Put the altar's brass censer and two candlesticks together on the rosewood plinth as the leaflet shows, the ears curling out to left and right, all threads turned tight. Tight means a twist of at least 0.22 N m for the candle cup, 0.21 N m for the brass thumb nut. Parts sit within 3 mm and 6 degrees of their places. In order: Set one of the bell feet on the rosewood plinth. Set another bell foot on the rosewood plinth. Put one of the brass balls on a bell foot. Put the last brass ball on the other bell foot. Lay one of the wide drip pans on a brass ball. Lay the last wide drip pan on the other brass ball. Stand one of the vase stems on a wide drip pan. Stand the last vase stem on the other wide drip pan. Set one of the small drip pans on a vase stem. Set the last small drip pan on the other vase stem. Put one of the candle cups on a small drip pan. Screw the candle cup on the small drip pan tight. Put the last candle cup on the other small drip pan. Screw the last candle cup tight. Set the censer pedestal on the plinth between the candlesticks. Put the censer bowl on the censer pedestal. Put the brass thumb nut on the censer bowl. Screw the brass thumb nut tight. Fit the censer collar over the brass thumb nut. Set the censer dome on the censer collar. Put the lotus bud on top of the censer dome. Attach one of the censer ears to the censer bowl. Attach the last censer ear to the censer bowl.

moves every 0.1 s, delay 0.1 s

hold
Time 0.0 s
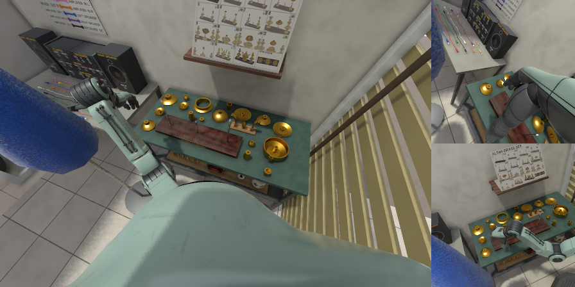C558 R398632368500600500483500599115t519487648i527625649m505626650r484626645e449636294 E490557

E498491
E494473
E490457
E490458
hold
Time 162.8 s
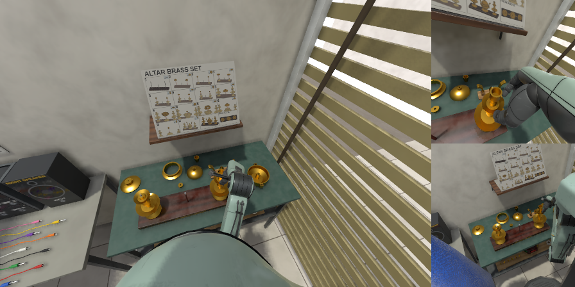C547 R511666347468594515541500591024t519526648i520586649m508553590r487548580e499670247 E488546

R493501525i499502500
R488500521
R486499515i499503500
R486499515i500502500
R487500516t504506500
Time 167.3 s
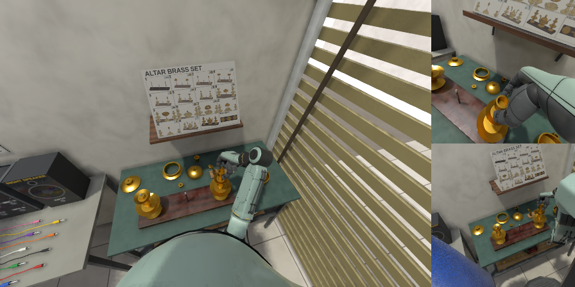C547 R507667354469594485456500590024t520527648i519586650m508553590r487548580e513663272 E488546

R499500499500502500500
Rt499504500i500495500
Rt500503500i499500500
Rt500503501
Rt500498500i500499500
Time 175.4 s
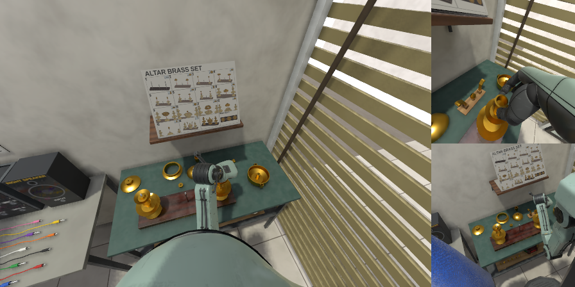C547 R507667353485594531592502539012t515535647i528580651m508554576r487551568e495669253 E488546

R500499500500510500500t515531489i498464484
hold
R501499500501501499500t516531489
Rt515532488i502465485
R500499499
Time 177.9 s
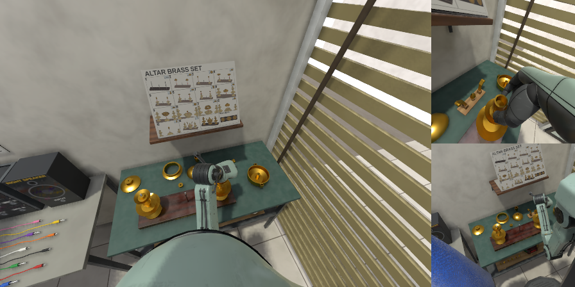C547 R507667353484594530589501546025t519525649i520588650m508552589r487548580e496669252 E488546

R500500501501482500500
R501500501501483500500
R501499500500483500500
R501500501500483500500
R501500502500483500500
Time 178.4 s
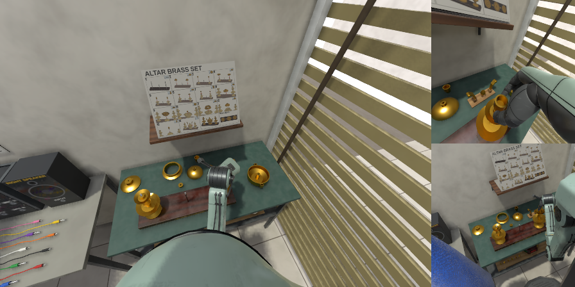C547 R507667353475594522568501573025t519525649i520588650m508552589r487548580e498669249 E488546

R501500501500484501500
R501499500501491501500
hold
R499500500500500500500
hold
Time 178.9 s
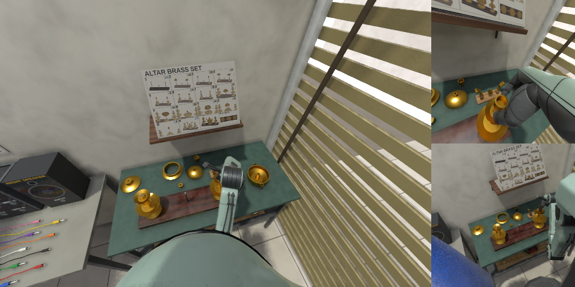C547 R507667353470594517551501586025t519525649i520588650m508552589r487548580e499669250 E488546

Rt500501500i499498500
R500500500500501500500t500505500i500495500
R500500500500502500500i500495500
Rt500504500i501494500
Rt500504500i501494500
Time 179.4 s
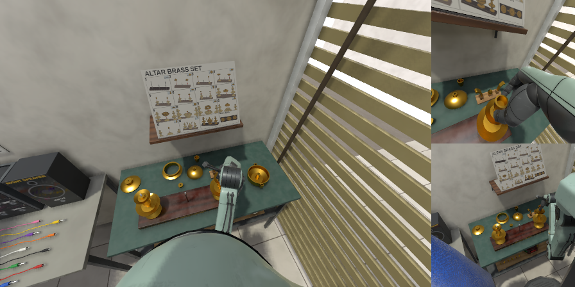C547 R507667353470594517552501585020t519529649i520584650m508552589r487548580e499669250 E488546

Ri500499500
Rt500504500
R500500499t501505499i501491498
R500500499500501500500t501517495i503478494m500500497r500501497
R500500500500506500500t503529490i506466488m500499496r500500496
R500500499500512500500t503531489i506464487
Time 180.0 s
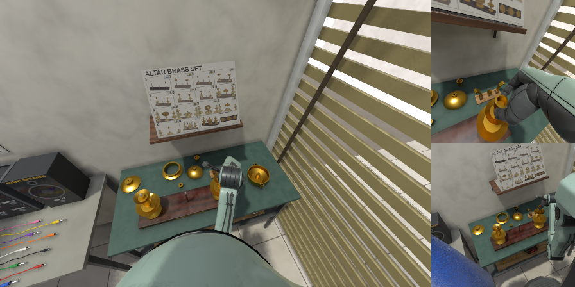C547 R507667353470594518554501584014t519533648i520581650m508552588r487549578e499669250 E488546

R499499498500515500500t504532489m500500496r500500497
R498499499500517500500m500500496r500500497
R499499499500517500500i502465486m500500496r500500497
R499500499500517499500t508531489m500500496r500501497
R500500498500517499500t511531489m500500496r500501497
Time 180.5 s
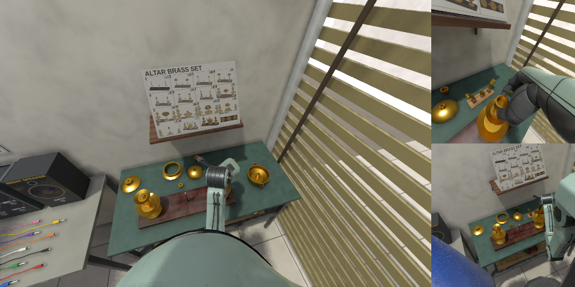C547 R507667353477594526576501565013t514534648i520580650m508552582r487548573e498669249 E488546

R500501498500517500500
R500500500500494500500t513531489i506466487m500501497r500501497
hold
hold
Rt511532489m500501499r500502498
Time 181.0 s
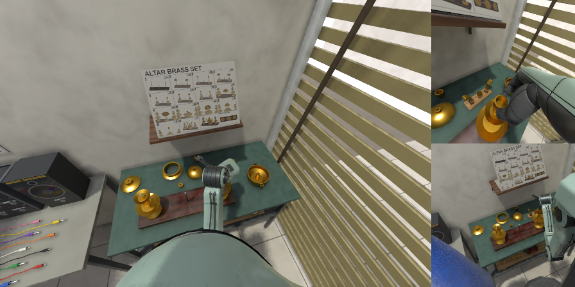C547 R507667353478594527579501562013t516534648i520580650m508553577r487550569e497669250 E488546

R499499501500501500500
R498500501500503500500
R498500502500508499500
R497501502500511499500t512532489
R497501502501511499500
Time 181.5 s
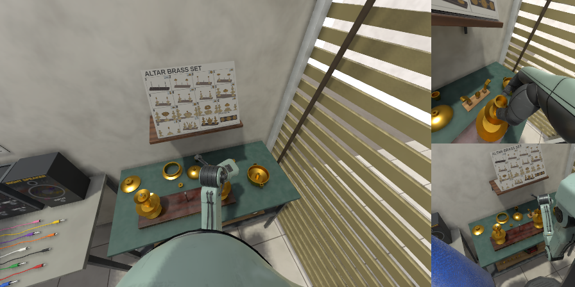C547 R507667353481594528583501556014t515534648i521580651m508554576r487552567e496669250 E488546

R498501501500508499500
R499501501500504500500t515531489
R499501502
Rt516531489
hold
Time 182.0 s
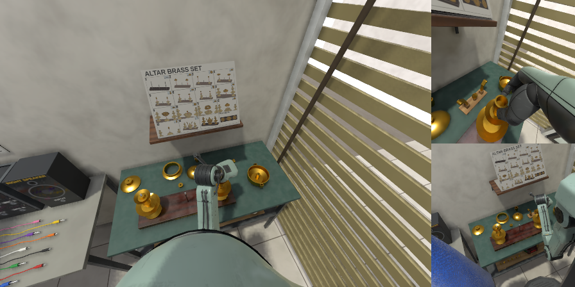C547 R507667353483594530588500548013t514534648i522580651m508554576r487552567e496669251 E488546

Rt517532489
hold
R499500501500500500500
Rt517532488
hold
R499500501t518532488
Rt512521494i502477493
R499500502500503500500t503505499i500494499
R498501502500504500500t499500500i500501500
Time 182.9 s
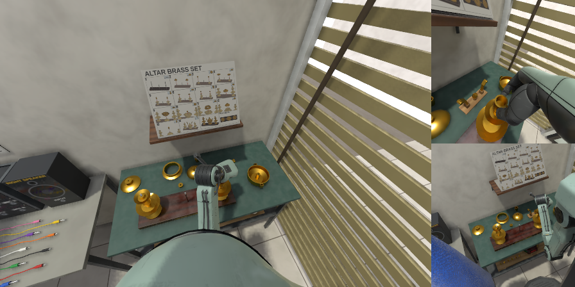C547 R507667353483594530587500549014t515534648i522580651m508554576r487552567e496669251 E488546

Rt500499500
hold
Rt501499500i500500499
R500500500t501497500i500503500
Rt503492500i499506499m500499505r500498505
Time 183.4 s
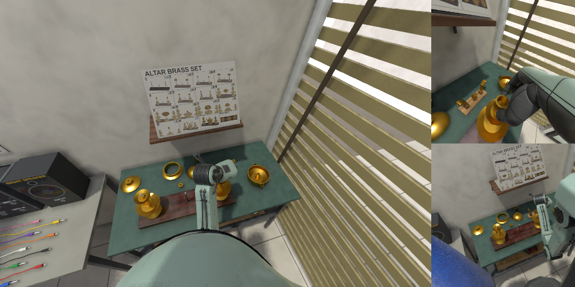C547 R507667353484594530589500546017t514532648i522583651m508554576r487552567e496669252 E488546

Rt504493500i498506499m500498508r500497508
Rt503496501i498502500m500498509r500497509
Rt502499501m500500507r500499506
Rm500501505r500499505
Ri500499500m500500503
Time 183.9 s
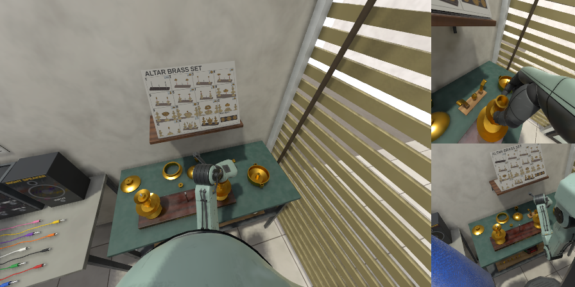C547 R507667353484594530589500546026t518524649i520588650m508552587r487549577e496669252 E488546

R501498498t501499500i500501500m500500502
R503492494t501495500i500504500
R506485490t501494500i500505500m500501501
R506478489500498500500
R503475494500495500500t500498500
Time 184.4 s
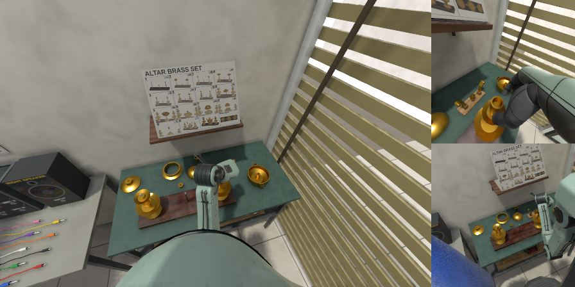C547 R508662350484594531589500546033t520520649i520592650m508552589r487548579e496669252 E488546

R496478508500490500500
R489487523499486499500
R484499535499483499500
R481511541500482500500
R482523541501485501500
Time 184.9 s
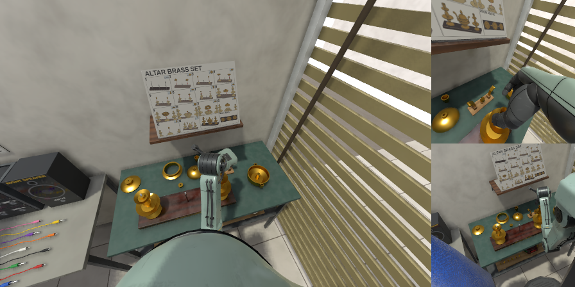C547 R503656360478594525575500566035t520519649i520593650m508553590r487548579e496667263 E488546

R484532539501488501500
R485538537501490500500
R486542534501493500500
R486543532501496501500
R486544531502498501500
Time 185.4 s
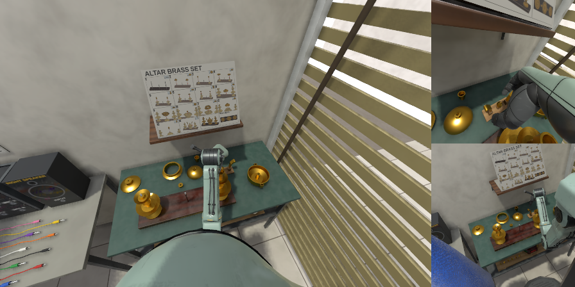C547 R494675381473594519560501580035t520519649i520593650m508553590r487548579e496665268 E488546

R485544530502500500500
R484544530501502500500
R482543531501504500500
R480541531502505500500
R479536530502506500500
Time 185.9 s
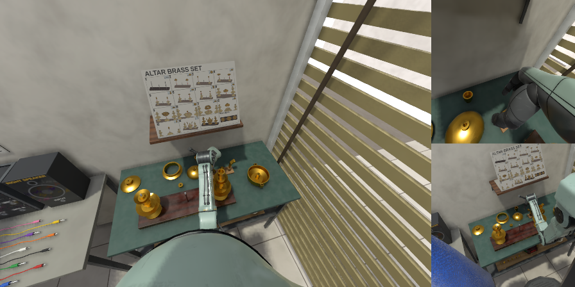C547 R485699398473594520562501579035t520519649i520593650m508553590r487548579e494663275 E488546

R479532529501507500500
R478527527501507500500
R478522525501506499500
R483515519501504499500
R489508511501502500500
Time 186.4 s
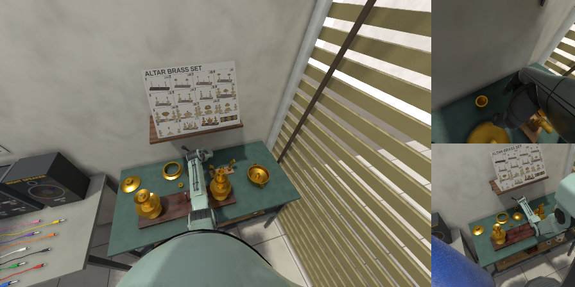C547 R474714413476594523570500572035t520519649i520593650m508553590r487548579e487655290 E488546

R495504504
hold
hold
hold
hold
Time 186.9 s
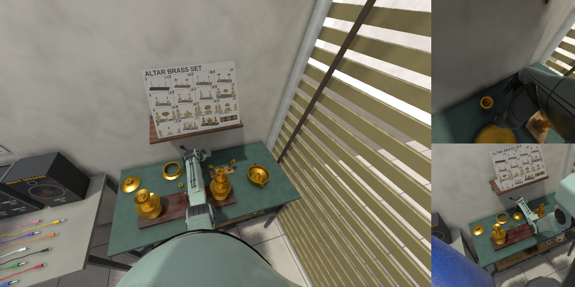C547 R472715416476594524570500571035t520519649i520593650m508553590r487548579e485653294 E488546

R495506504t500504500i500496500
R491512508t500506500i500494500
R489514510i500494500
R489513511t500505500i500493500
R491511509t499504500i500493500
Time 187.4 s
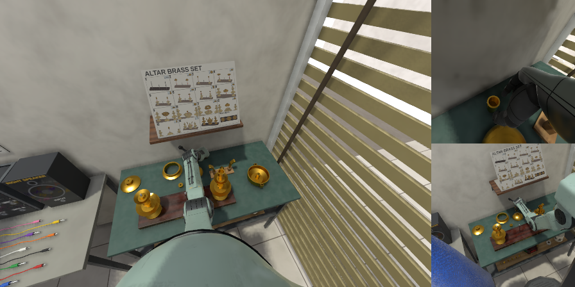C547 R468721419476594524570500571027t520524649i520587650m508553590r487548579e483650298 E488546

R493509507t500504500i501493500
R495506504t500505500i501493500
R496503503t500505500i500498500
Rt500501500
Rt500506499i501491498m500500499r500500499
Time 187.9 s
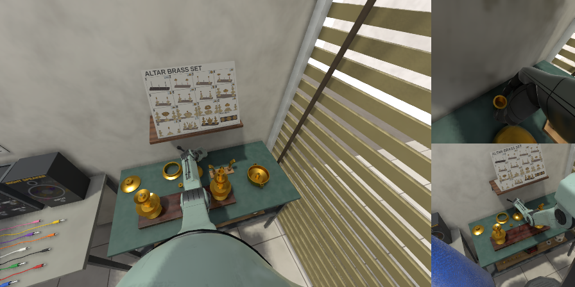C547 R465724422476594524570500571018t519529649i520581651m508553590r487548579e480644305 E488546

Rt501512497i502483496m500499496r500500497
Rt501518495i503479494r500500496
Ri503481494m500500496
Rt502520495i503481494m500500496r500500497
Rm500500496r500500497
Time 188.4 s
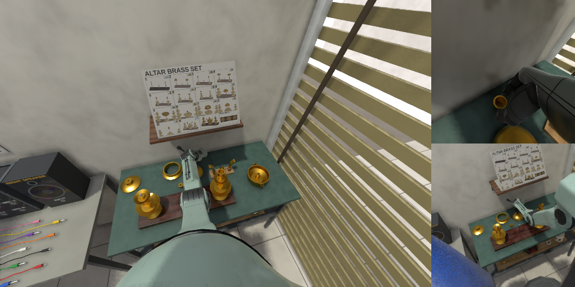C547 R465724422476594524570500571016t519530649i520577650m508552585r487548575e480643305 E488546

Rm500500496r500500497
R500498500m500500496r500501497
R500491499500499500500m500500496r500501497
R500483498500497500500
R501478494500493500500m500501497r500501497
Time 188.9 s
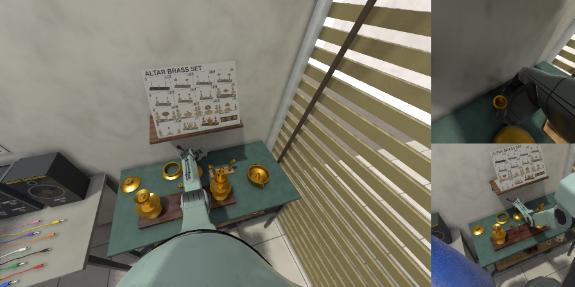C547 R465722422476594524570500572016t519530649i520577650m508552579r487549571e481644304 E488546

R501475489500490500500
R500475484500488500500
R500475480500487500500m500501499r500502499
R500476477499486500500
R498474472499484501500
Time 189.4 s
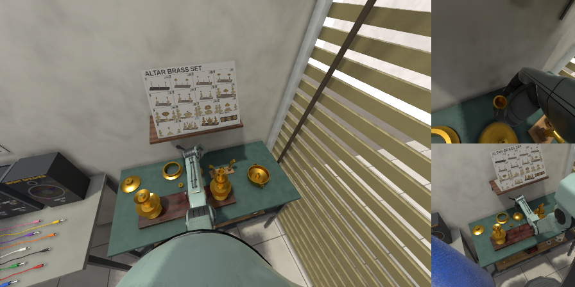C547 R465708414472594519553499585016t519530649i520577650m509554576r487551568e485654292 E488546

R497472467500483501500
R497472464500482500500
R495472462499482500500
R493473462499482501500
R492473461499482501500
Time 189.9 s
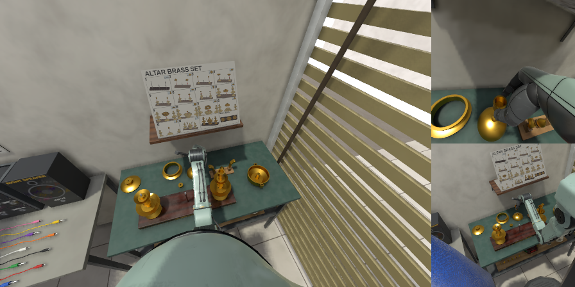C547 R463694396468594510527499596017t519530649i520577650m509554576r487552568e491662278 E488546

R490472460499482500500
R487472460499482500500
R484472460498482501500
R481472460498482501500
R478473462499482501500
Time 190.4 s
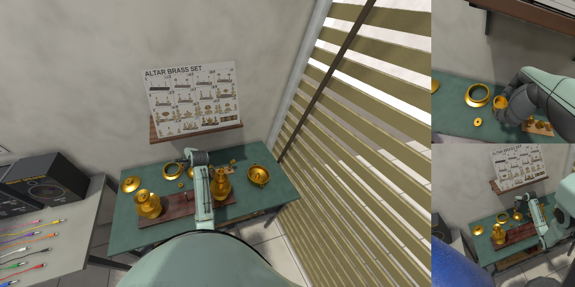C547 R455677371466594498490499600017t519530649i520577650m509554576r487552568e493665268 E488546

R476474463498482500500
R473475464498482500500
R470476465499483501500
R467478466499483501500
R464479468498482500500
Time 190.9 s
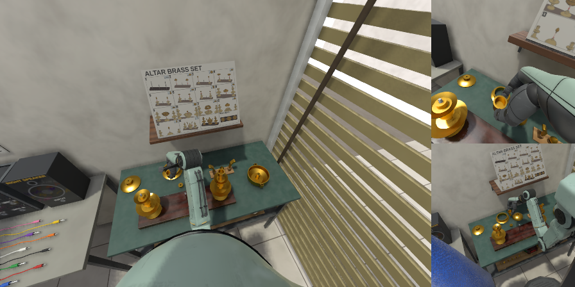C547 R441663350469594488459499591017t519530649i520577650m509554576r487552568e491666267 E488546

R461481470498482500500
R459484472499482501500
R459489474499482501500
R459495476499482500500
R465503481499484500500
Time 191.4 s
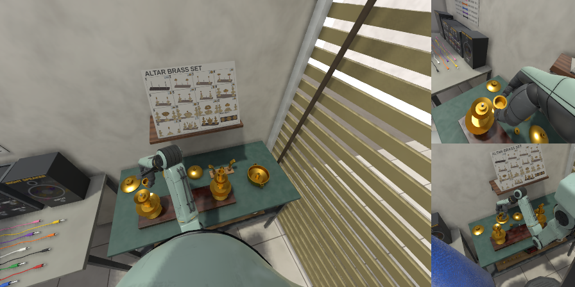C547 R420655334476594477431500572017t519530649i520577650m509554576r487552568e483663272 E488546

R473510487499486501500
R483513493499490501500
R492511497499494501500
R498507500
R500503500
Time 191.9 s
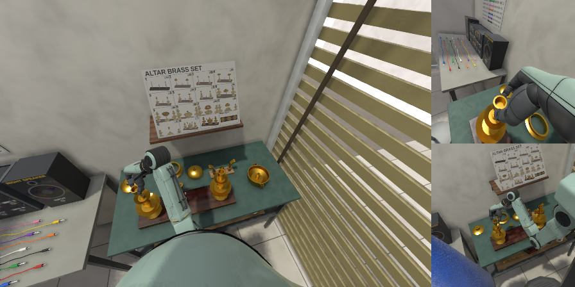C547 R410660328481594472418500557017t519530649i520577650m509554576r487552568e479662272 E488546

hold
hold
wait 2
R501502501
R502504501
R502505500
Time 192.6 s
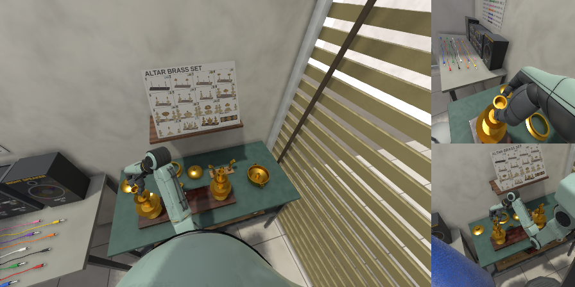C547 R410661329481594472418500557017t519530649i520577650m509554576r487552568e480663272 E488546

R501505500t504519495
R501504500
R500504500
R500504500
R500504501
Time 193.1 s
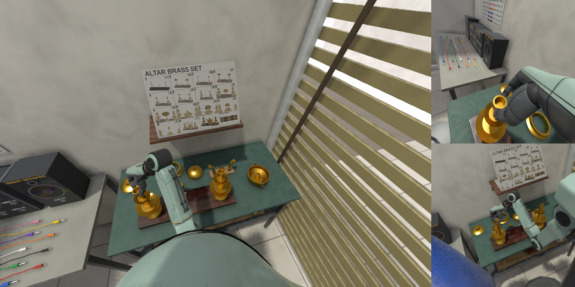C547 R410664329480594472418500557017t521530649i520577650m509554576r487552568e481663270 E488546

R500504501
R500504501
hold
hold
Rt501519495
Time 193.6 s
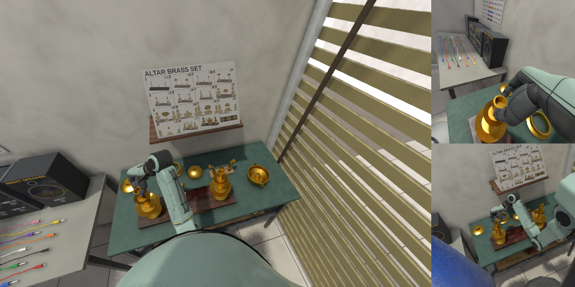C547 R410666329481594472418500557016t520530648i520578650m509554576r487552568e481664270 E488546

hold
Rt501511498i502488497
Rt500502500i500498500
Rt500499500i500501500
R500500499
R501499495t501499500
R503498485t501499500i500500499
R506498484t501496500i500502499
R511498496t500496500i500503499m500499506r500498505
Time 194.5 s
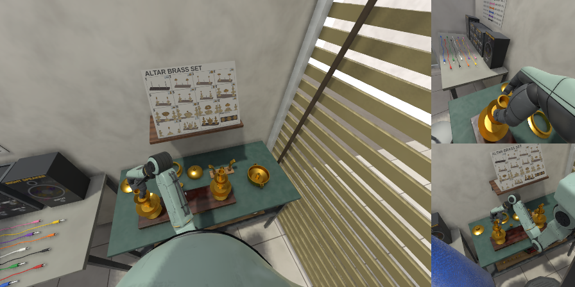C547 R411665325480594472418500557023t521528649i519587651m509554576r487552568e482664267 E488546

R515499507i500498499m500498509r500497508
R519499511t499500500i500493498m500498509r500497508
R517500512i500488498m499500507r500499506
R506501514i501485498m499500505r500500504
R497501513i502487499r500500503
